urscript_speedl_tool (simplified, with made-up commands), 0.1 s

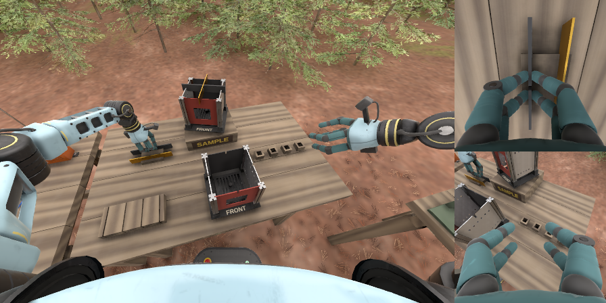R 283 341 316, -54 64 55, 71 0 70, 46, tips 19 -31 131, 19 31 131, -19 31 131, -19 -30 131. L -360 562 444, 10 99 3, 24 0 -97, 0, tips 18 7 131, 19 -8 131, -19 -8 131, -19 8 131. Base. Camera 596, 0 80 60, 100 0 0

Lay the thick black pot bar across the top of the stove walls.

right: speedl(in_tool([0.000, 0.000, 0.000, 0.00, 0.00, 0.00]), a=5)
right: rq_move(149)
right: set_thumb([0.000, 0.000, 0.000])
right: set_index([0.000, 0.000, 0.000])
right: set_middle([0.000, 0.000, 0.000])
right: set_ring([0.000, 0.000, 0.000])
left: speedl(in_tool([-0.004, 0.000, 0.002, 0.00, 0.00, 0.00]), a=5)
left: rq_move(255)
left: set_thumb([0.000, -0.010, -0.012])
left: set_index([0.000, 0.012, -0.016])
left: set_middle([0.000, 0.014, -0.019])
left: set_ring([0.000, -0.013, -0.019])
set_base([0.000, 0.000, 0.00])
